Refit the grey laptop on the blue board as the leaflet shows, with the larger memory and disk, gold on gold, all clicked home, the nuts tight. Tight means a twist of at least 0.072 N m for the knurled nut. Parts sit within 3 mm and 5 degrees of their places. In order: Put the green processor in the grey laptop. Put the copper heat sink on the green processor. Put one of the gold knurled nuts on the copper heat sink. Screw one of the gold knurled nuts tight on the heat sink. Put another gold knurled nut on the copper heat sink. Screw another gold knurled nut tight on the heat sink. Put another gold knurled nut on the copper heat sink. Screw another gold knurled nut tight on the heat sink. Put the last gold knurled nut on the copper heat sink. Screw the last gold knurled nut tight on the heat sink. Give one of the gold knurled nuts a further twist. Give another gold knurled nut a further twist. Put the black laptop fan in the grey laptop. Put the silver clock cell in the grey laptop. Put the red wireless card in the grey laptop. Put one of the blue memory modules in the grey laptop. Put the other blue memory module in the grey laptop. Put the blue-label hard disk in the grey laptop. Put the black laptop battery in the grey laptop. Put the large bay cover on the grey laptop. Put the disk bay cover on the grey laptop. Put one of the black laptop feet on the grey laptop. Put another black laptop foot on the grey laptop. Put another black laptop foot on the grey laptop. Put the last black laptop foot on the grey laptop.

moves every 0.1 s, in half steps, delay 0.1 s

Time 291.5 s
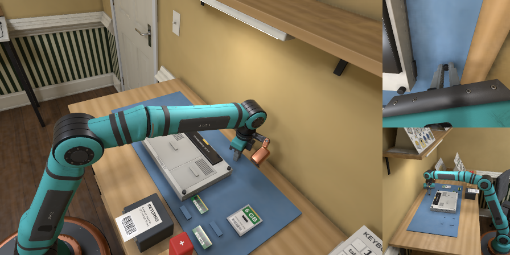C542 R565682411500600500560500580013

R493440500
R471414504
R437410510500502500500
R394432515500504500500
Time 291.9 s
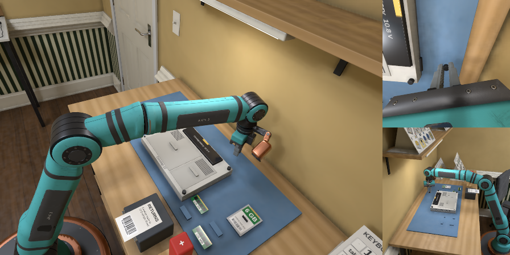C542 R560671411500600500561500580013

R362462520500506500500
R340486523500508500500
R335494524500508500500
R336498524500508500500
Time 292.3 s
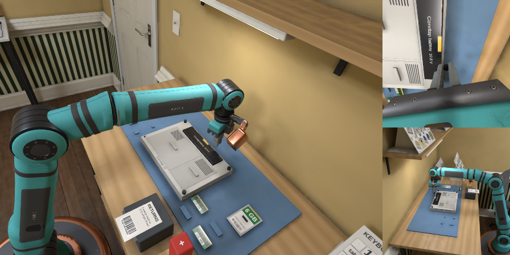C542 R534666415500600500564500577013

R336498524501506502500
R335498524501508502500
R334496524501508501500
R335496523500508500500
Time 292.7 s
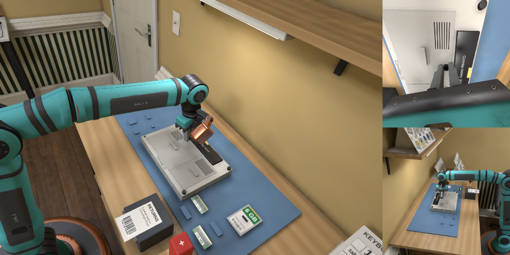C542 R506666420501600500568499573013

R335498523499506501500
R344498523500506503500
R357500521500506503500
R390508515501506501500
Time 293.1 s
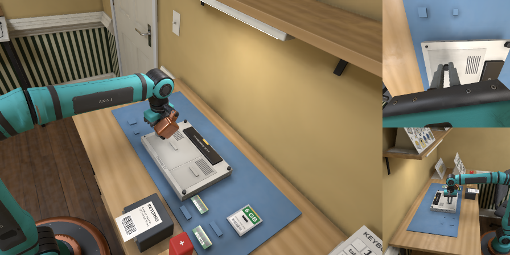C542 R478666424501600500571500571013

R425514511
R461512507
hold
hold
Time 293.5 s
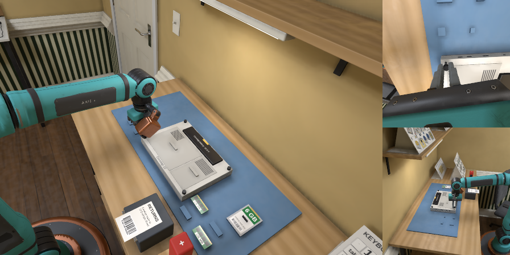C542 R468668425500600500572500569013

hold
hold
hold
R500498497
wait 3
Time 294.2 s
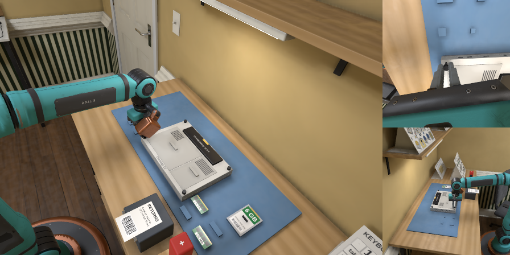C542 R468668425500600500572500569013

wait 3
R499508499
R499518499
R499524499
R499522499
hold
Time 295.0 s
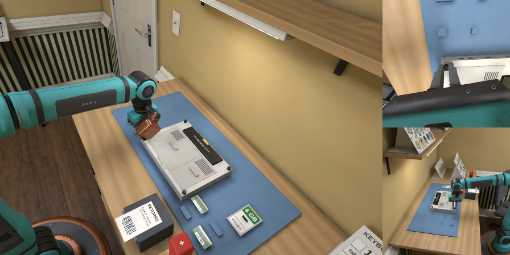C542 R468672425500600500572500569013

R499504499
hold
hold
R499498499500500500510
R499498499500500500507
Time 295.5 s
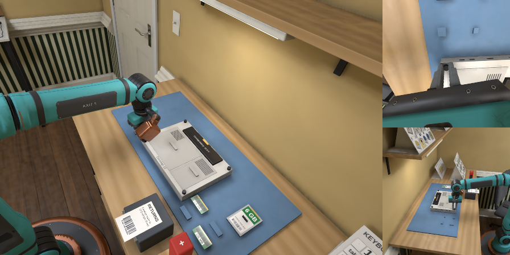C542 R468673425500600500572500569013

hold
hold
R499492499
R499480499
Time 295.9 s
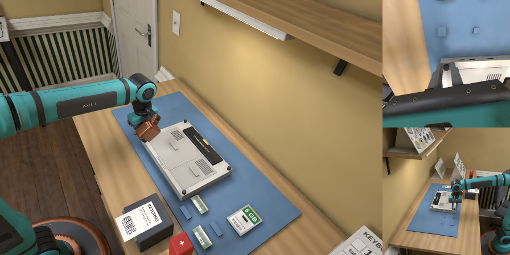C542 R468673425500600500572500569020

R499478499
R499484499
hold
hold
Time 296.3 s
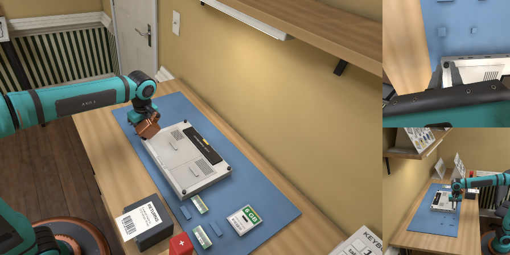C542 R468670425500600500572500569020

hold
R499498499500500500487
hold
hold
hold
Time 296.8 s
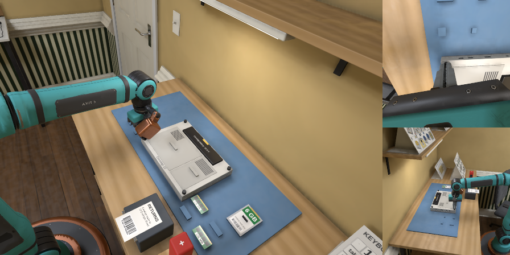C542 R468670425500600500572500569003

hold
R499502499
R499506499
R499508499
R499508499
R499512499
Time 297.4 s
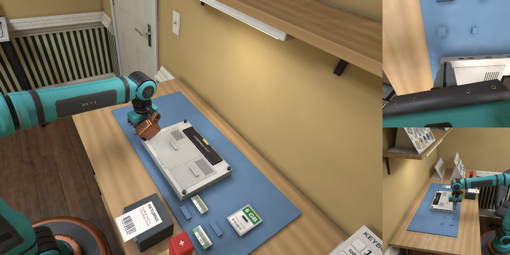C542 R468671425500600500572500569003

R499514499
hold
hold
R499492499
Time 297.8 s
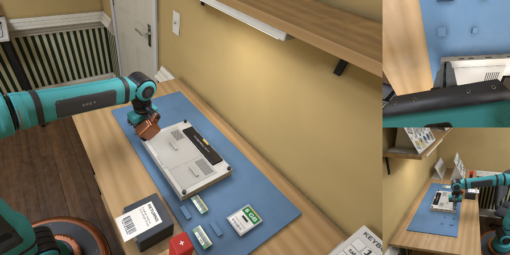C542 R468671425500600500572499569003

R500470497499500501509
R497434492500498500500
R494402480500494500534
R488390463500486500500
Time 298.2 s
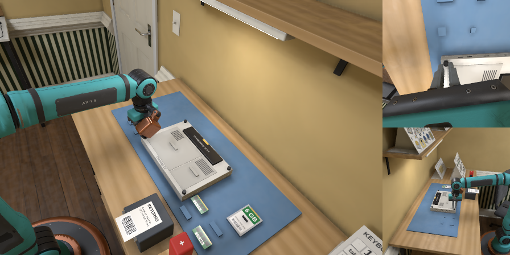C542 R468665424500600500572500570023

R486398452500482500516
R485420453500482500500
R488444460500486500500
R493470477500490500500
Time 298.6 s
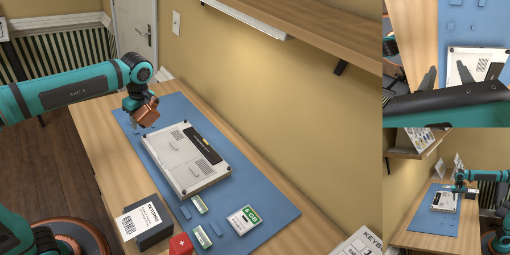C542 R466648417500600500564500577050

hold
hold
hold
hold
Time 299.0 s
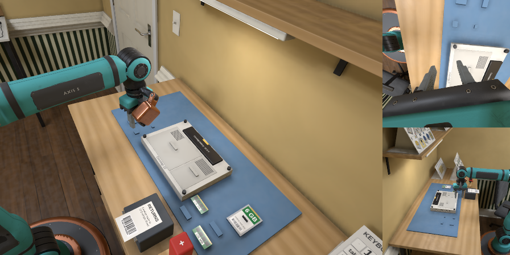C542 R466646415500600500562500579050

hold
hold
hold
hold
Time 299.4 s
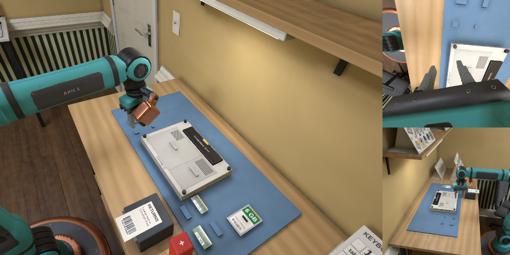C542 R466646415500600500562500579050

hold
hold
hold
hold
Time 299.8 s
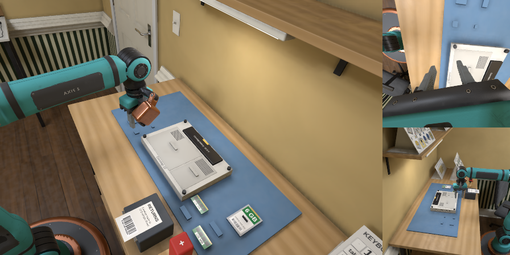C542 R466646415500600500562500579050

done
